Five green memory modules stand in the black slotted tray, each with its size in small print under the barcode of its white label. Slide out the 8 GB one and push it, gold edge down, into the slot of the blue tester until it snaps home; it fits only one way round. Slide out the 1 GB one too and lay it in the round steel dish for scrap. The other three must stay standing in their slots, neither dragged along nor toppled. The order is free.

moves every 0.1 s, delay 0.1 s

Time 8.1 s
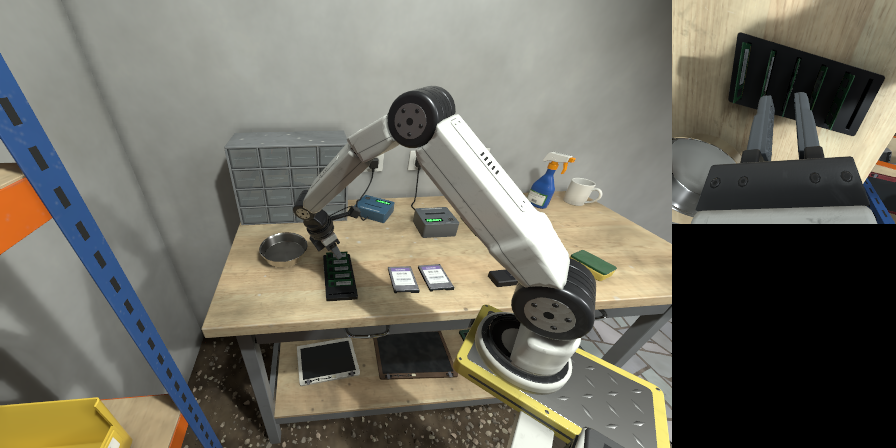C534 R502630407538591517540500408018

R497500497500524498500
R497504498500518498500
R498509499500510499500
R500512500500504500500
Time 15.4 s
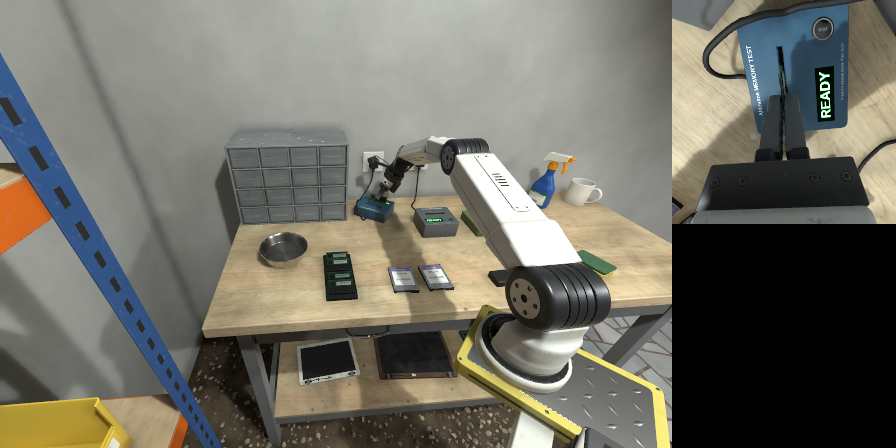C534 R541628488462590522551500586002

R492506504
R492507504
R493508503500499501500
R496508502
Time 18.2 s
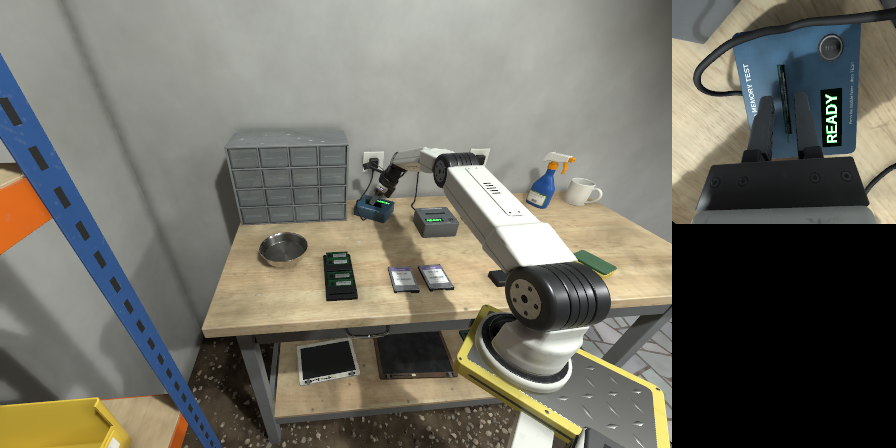C534 R537633490462590522550500587018

R499479498499502500500
R496480493496506502500
R494484487493510503500
R491490480489516505500
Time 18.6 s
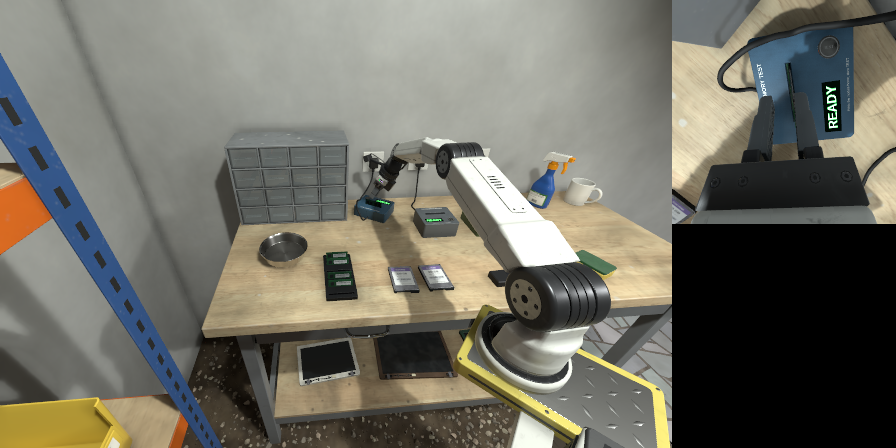C534 R536626488461590521555504583018

R488495475485521506500
R487500471483525507500
R486501469483526506500
R486502469483526506500
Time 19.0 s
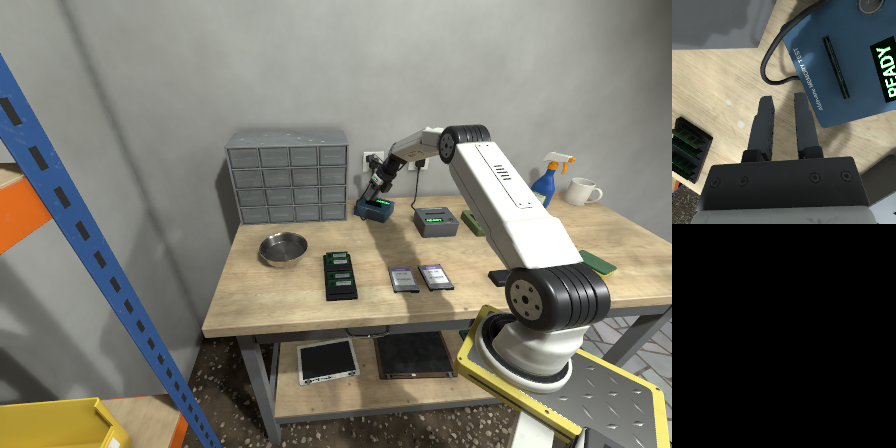C534 R531624477459590514577525559018

R486502469483526505500
R487502469483527505500
R485501469484527504500
R486502469484526504500
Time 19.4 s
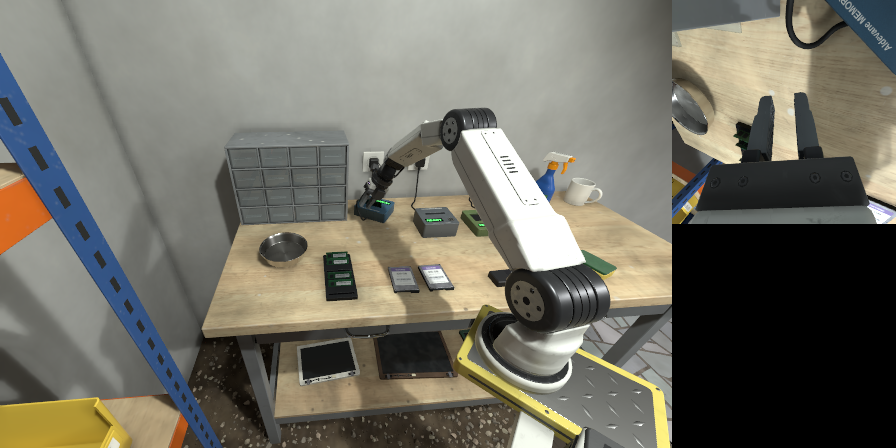C534 R525625464457590509589541518018

R486502469484526503500
R486502469484526503500
R486501469484526503500
R486501469484526502500
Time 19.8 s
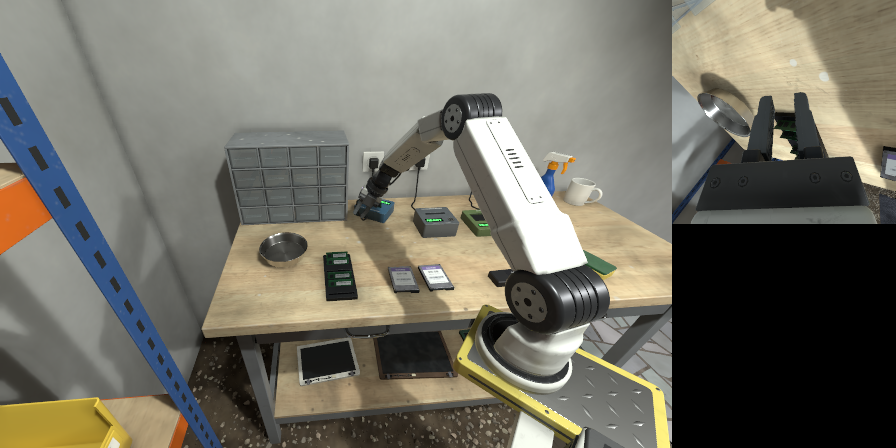C534 R519625451455589505586545474018

R487502470484525501500
R486502470484525501500
R486502470485525501500
R486502469485525501500
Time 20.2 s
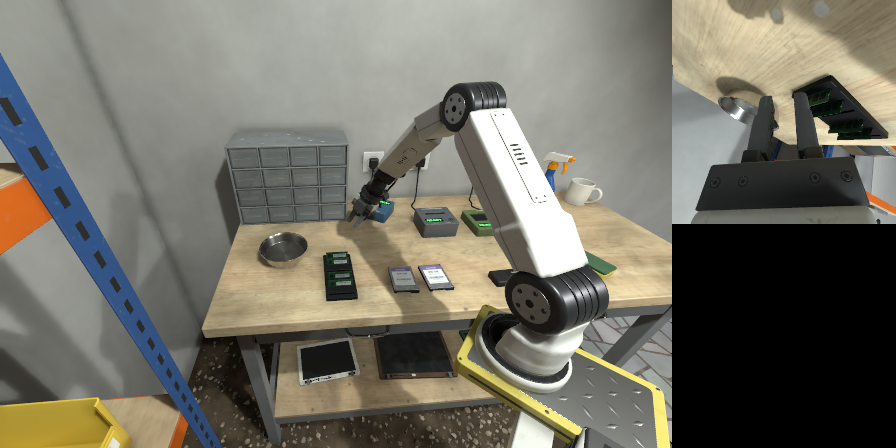C534 R513626438455589502568536436018

R486501469485525501500
R486501469485525500500
R486502470485525499500
R487503471486524499500
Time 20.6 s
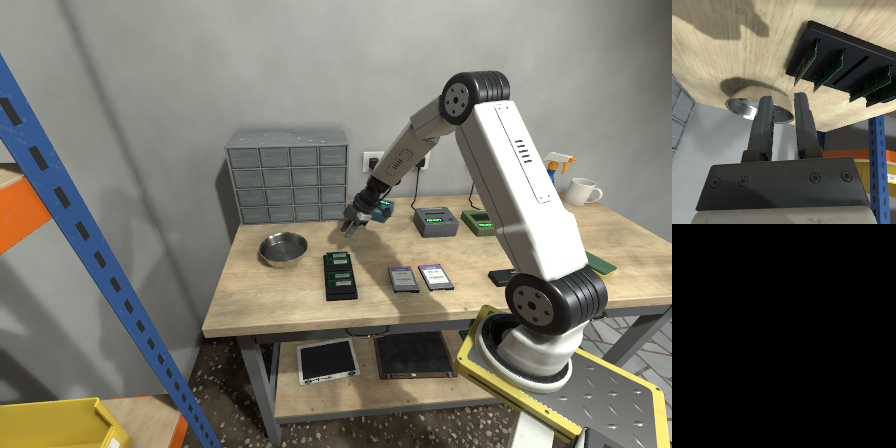C534 R507627425454589499539519410018

R488503473487522499500
R490505478490517500500
R493508484493512500500
R497512490495507500500
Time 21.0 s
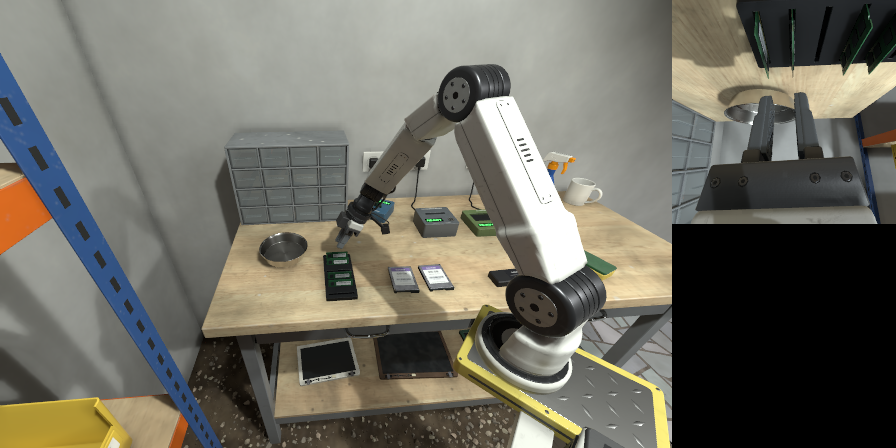C534 R502628415454589497512503401018

R499513496
R499511499500501500500
R499507500
hold
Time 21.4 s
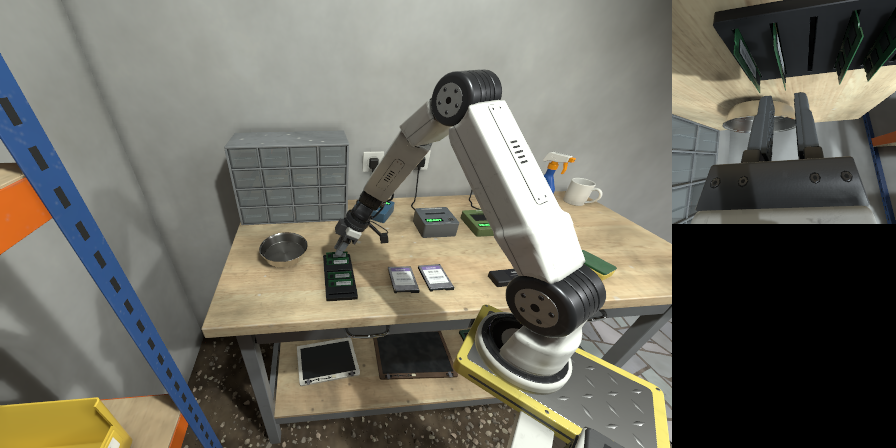C534 R502633413454589497507500400018

hold
hold
R500502500
R500505501
R500509501499499500500
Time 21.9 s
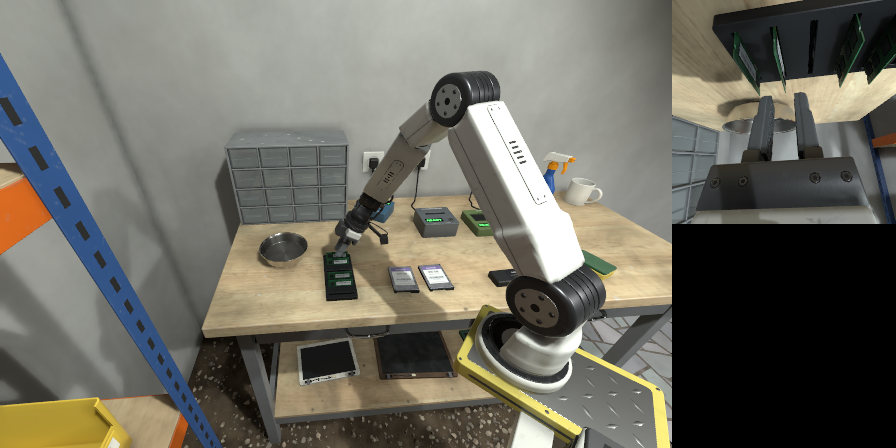C534 R502634413454589497507500400018

R500511501
R500513500
R500512500
R500509500
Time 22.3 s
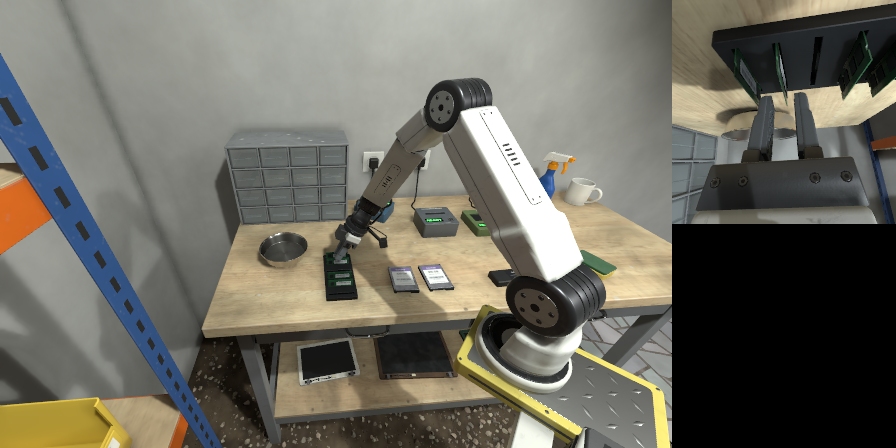C534 R502638413454589496508500400018

R500506500
hold
hold
hold
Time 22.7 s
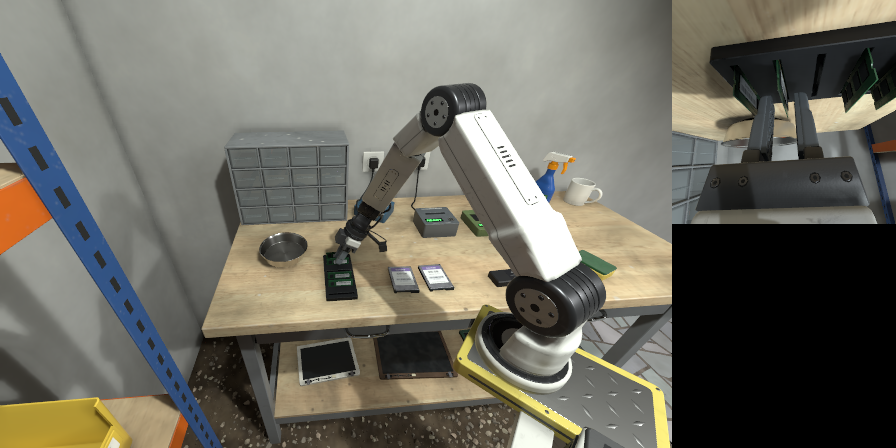C534 R502641413454589496508499400018

R500500500500500499482
hold
hold
hold
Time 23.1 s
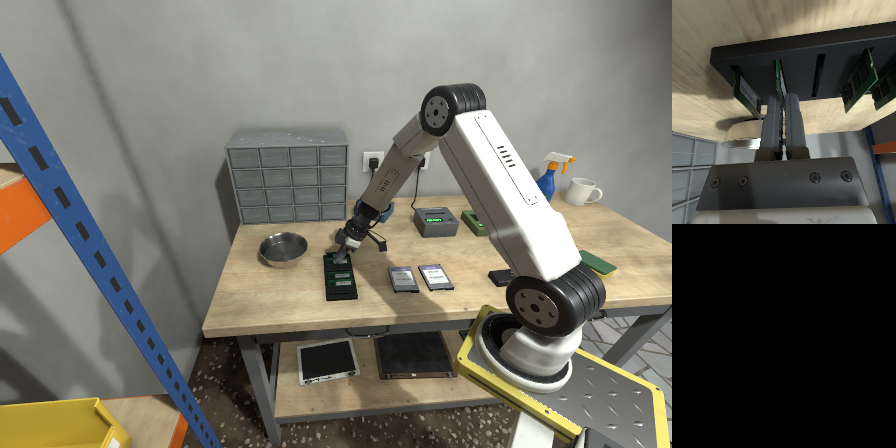C534 R502641413455589496508499400002

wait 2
R500496500
R500491500
R500483500
R500477500
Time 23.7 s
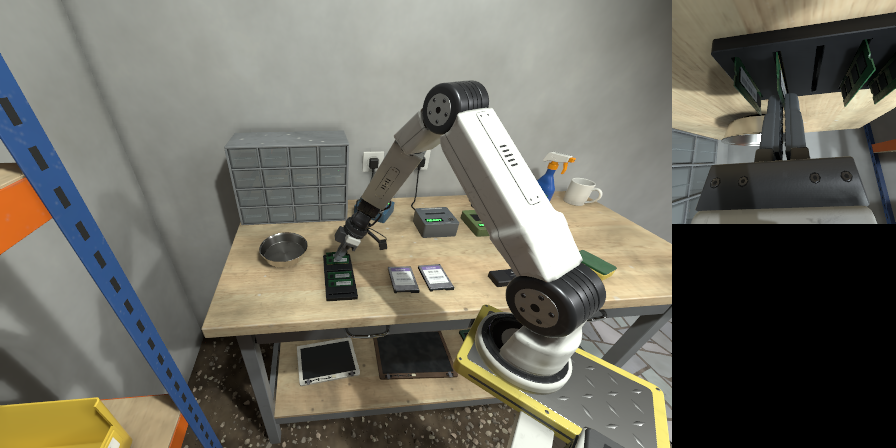C534 R502639413455589496508500400002

R498474500501499501500
R494474502502498501500
R484478505506497502500
R473483509510495504500
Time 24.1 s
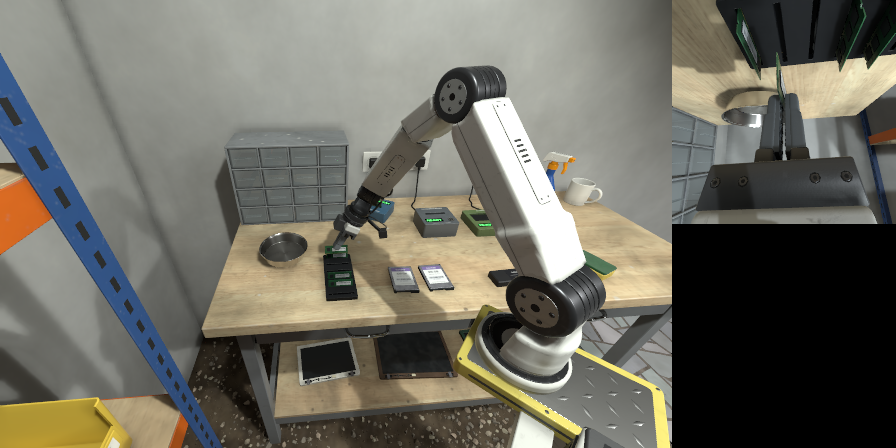C534 R500628414454589497509502400002

R461490512515493506500
R452494515518491506500
R447497516520491505500
R446497517520492505500
